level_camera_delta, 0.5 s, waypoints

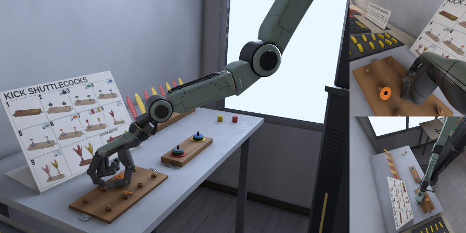R -180 496 868, -5 94 -34, -100 -2 9, 12, tips 23 33 129, 24 76 131, 8 52 80, -13 50 72. Base. Camera 1344, 0 31 95, 100 -1 0

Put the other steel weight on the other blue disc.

R512470522500496500498t498500499i500496498m500501499r500500499 B500500500
